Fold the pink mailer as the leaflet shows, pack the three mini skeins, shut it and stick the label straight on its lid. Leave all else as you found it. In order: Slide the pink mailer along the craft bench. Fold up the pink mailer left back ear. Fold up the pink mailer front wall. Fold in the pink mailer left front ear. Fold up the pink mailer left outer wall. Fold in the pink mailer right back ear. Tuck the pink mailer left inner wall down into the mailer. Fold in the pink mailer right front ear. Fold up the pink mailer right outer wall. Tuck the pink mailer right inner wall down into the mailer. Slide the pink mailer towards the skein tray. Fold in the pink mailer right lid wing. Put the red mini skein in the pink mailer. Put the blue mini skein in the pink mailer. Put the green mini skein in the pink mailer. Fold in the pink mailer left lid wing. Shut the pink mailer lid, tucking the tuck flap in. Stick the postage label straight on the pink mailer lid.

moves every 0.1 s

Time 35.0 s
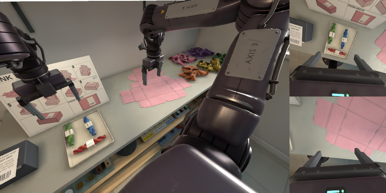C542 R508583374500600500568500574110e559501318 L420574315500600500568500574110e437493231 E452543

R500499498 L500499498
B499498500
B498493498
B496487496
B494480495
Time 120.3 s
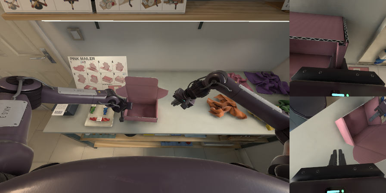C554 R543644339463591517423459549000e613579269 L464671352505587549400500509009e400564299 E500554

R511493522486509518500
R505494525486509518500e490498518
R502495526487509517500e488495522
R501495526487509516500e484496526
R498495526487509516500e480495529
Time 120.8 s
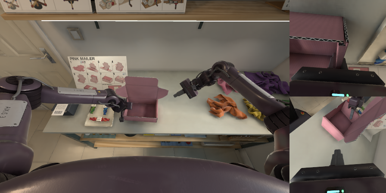C554 R546642351438578504446453570000e608577277 L464671351505587549400500509009e400564299 E500554

R492495526488508516500e476492531
R479495522491507513500e477493528
R469495517494505508500e478498522
R477497508
R491498501
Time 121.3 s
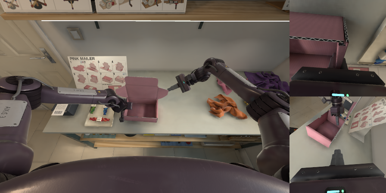C554 R537639362424565501463456582000e599575289 L464671351505587549400501509009e401564299 E500554

R498499499500500500500
hold
R499500499
hold
hold
R499499497
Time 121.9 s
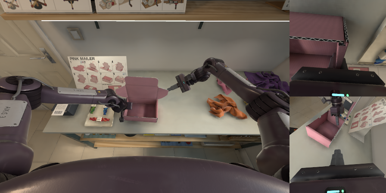C554 R537639362423564501463456582000e598575289 L464671351505587549400500509009e400564299 E500554

R499498496
hold
hold
R497499499
R487499498
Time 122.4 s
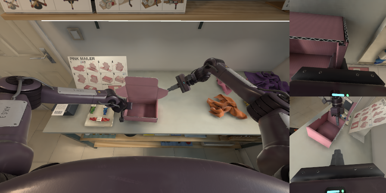C554 R536639362424564501463456582000e599575289 L464671351505587549400500509009e400564299 E500554

R479500495499501500500
R486500482496503500500
R496500467494506500500
R496501461494509500500
R489503461495511500500 L498506499
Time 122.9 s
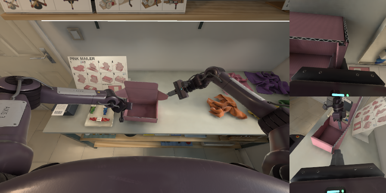C554 R530640348424565504473463589000e606580278 L464671351506586550401501511009e400564299 E500554

R480503469495513499500
R474503477495515498500
R472501486499515496500
R474500493503515494500
R477497499505515493500
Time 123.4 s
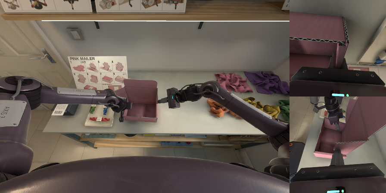C554 R518641340433570524497465594000e612584266 L464671351506587549400501510009e400564299 E500554

R479496503506514492500
R480496508507513491500
R481496511507513490500
R482496515506513490500
R483496519506513490500
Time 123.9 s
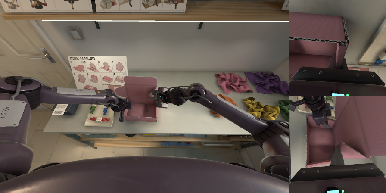C554 R508639346456576548514453587000e605590271 L464671352506587549400502509009e400564299 E500554

R485498525505512488500
R487499529503510488500
R491500519502506493500
R497500504501501498500
R506499486499495505500
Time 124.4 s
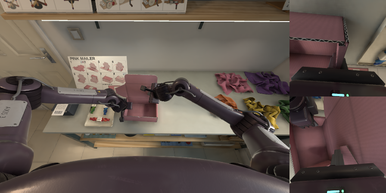C554 R504639353470578555517448584000e593594281 L464671351505587549400501509009e401565299 E500554

R512499473497490511500e533490475
R515501472496487512500
R516503478495486511500
R516504484494485511500
R516504488493485510500
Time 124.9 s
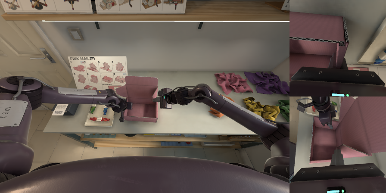C554 R512640342445574539507458590000e608588268 L464671352505587549400500509009e401565300 E500554

R518504491493486509500
R519502495493486509500
R521501500495484508500
R523500503496486505540
R517505495492496497540
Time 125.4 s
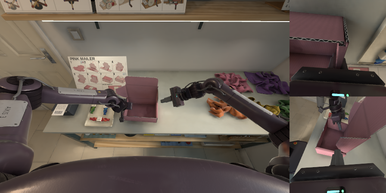C554 R525642341427568512487469594000e611583267 L464671351505587549400500510009e400565299 E500554

R509510484488508489540
R503514480487513485540
R498517482487513484540
R490517490486513485540
R485517496487513486540
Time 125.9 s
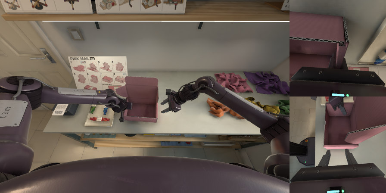C554 R524650333450587506505496600055e608584272 L464671352505587549400500510009e400565300 E500554

R486516499492508491536
R489514499 L499505499505500499521
R494510498500500499500 L500501500
R496507498 L501498500
R497505499 L501498500
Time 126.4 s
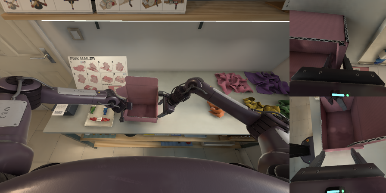C554 R520656332456590504509500600084e602588277 L464671351505586550400501509030e401564299 E500554

R497505500
R498508500
R499511499 L500497497
R501511499 L499480485
L497461476501499500500
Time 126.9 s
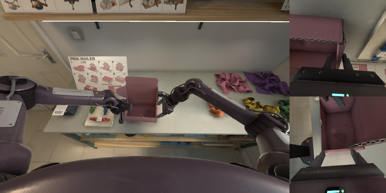C554 R519658333454589504509500600084e601589278 L464667349506585552400501510030e398563298 E500554

L494460477498492498500
L490469482496484496503e491490495
L486478487494479495500
L482483489493478494506
L477487491493477494500
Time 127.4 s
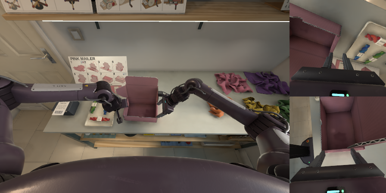C554 R519658334454589504509500600084e601589278 L458651339499589546402508481031e391558294 E500554

L474491493493477494509
L473494495493477494500
L473496495493477494500
L474498494493477495500
R501511499 L474500493493478495506
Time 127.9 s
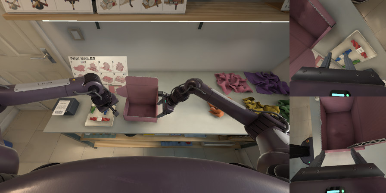C554 R519658334454589504509500600084e601589278 L444648336492595531422513439040e385557288 E500554

L474502492493478494500
L474504491493478494500
L475506491493478494500e490499487
L475508491493478494500e492499488
L476509491493478494500e491500487
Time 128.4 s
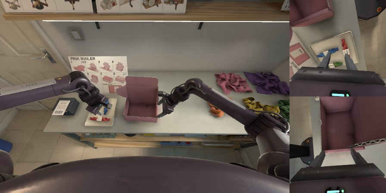C554 R519658334454589504509500600084e601589278 L428651331494599513460509409046e379556280 E500554

L476509490493478494503
L476509491493478494500
L478508492493479494500
L487505494496487497500
L496501498499496499500
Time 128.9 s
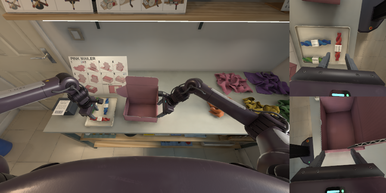C554 R520658334454589504509500600084e602589278 L418655326501600502492502400049e375557274 E500554

hold
hold
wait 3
L501500500
L502500500
L502500500
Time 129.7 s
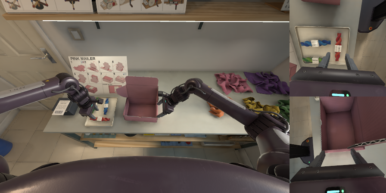C554 R519658334454589504509500600084e601589278 L418655327501600502492502400049e374557273 E500554

hold
hold
L501513499
L502525499499500501500
L501529499
L500528500499499501500
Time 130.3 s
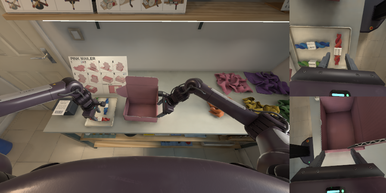C554 R519658334454589504509500600084e601589278 L418664326500600500492500400049e376560276 E500554

L500524500
L500518500
L500514500
L501510500
L501505500
